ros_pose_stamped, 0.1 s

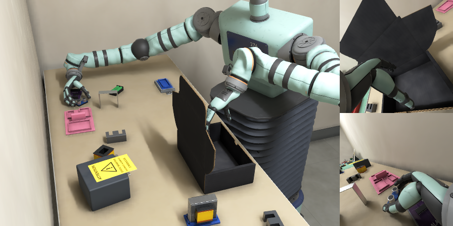R 619 -403 818, -12 86 -50, 99 13 0, 54, tips 13 6 105, 18 73 106, 3 73 105. L 480 182 930, 0 0 -100, -100 0 0, 81, tips 13 10 103, 18 -89 104, 3 -89 105. Base. Camera 1193 813 1542, -55 -65 -52, -76 65 -1
right_pose: {position: {x: 0.6186, y: -0.4030, z: 0.8180}, orientation: {x: -0.570, y: -0.653, z: -0.329, w: 0.376}}
right_gripper: {position: 0.0544}
right_thumb: {thumb_x: 0.0130, thumb_y: 0.0056, thumb_z: 0.1046}
right_index: {index_x: 0.0176, index_y: 0.0726, index_z: 0.1057}
right_middle: {middle_x: 0.0033, middle_y: 0.0727, middle_z: 0.1050}
left_pose: {position: {x: 0.4802, y: 0.1825, z: 0.9305}, orientation: {x: 0.707, y: -0.707, z: -0.002, w: 0.000}}
left_gripper: {position: 0.0806}
left_thumb: {thumb_x: 0.0127, thumb_y: 0.0103, thumb_z: 0.1033}
left_index: {index_x: 0.0178, index_y: -0.0890, index_z: 0.1043}
left_middle: {middle_x: 0.0034, middle_y: -0.0895, middle_z: 0.1053}
base: {forward: 0.0000, left: 0.0000, turn_left: 0.000}

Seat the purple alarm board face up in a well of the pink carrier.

right_pose: {position: {x: 0.6193, y: -0.4030, z: 0.8259}, orientation: {x: -0.570, y: -0.653, z: -0.329, w: 0.376}}
right_gripper: {position: 0.0578}
right_thumb: {thumb_x: 0.0130, thumb_y: 0.0026, thumb_z: 0.1045}
right_index: {index_x: 0.0176, index_y: 0.0756, index_z: 0.1057}
right_middle: {middle_x: 0.0033, middle_y: 0.0757, middle_z: 0.1050}
left_pose: {position: {x: 0.4802, y: 0.1825, z: 0.9305}, orientation: {x: 0.707, y: -0.707, z: -0.002, w: 0.001}}
base: {forward: -0.0001, left: -0.0001, turn_left: 0.000}
